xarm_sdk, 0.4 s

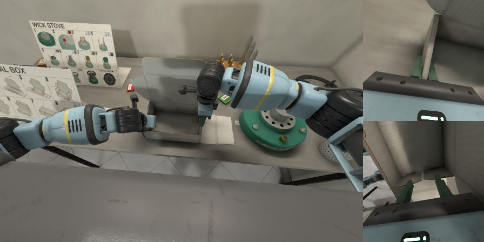R 491 -53 80, 1 0 -100, 100 -1 1, 55. L 490 186 25, 54 -1 -84, 0 -100 1, 10. Base. Head 5 58. Camera 180 5 533, 53 5 -84, 8 -100 0
right.set_servo_cartesian([490.9, -53.2, 80.3, 179.7, -0.1, 89.6])
right.set_gripper_position(425)
left.set_servo_cartesian([490.2, 185.5, 24.6, 179.6, -32.6, 0.0])
left.set_gripper_position(78)
base.move(0.0, 0.0, 0.0)
head.move(4.8, 57.8)

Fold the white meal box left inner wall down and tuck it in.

right.set_servo_cartesian([491.9, -53.1, 84.1, 180.3, 0.0, 89.6])
right.set_gripper_position(450)
left.set_servo_cartesian([491.4, 187.5, 1.4, 180.4, -35.3, 0.1])
left.set_gripper_position(68)
base.move(0.0, 0.1, 0.0)
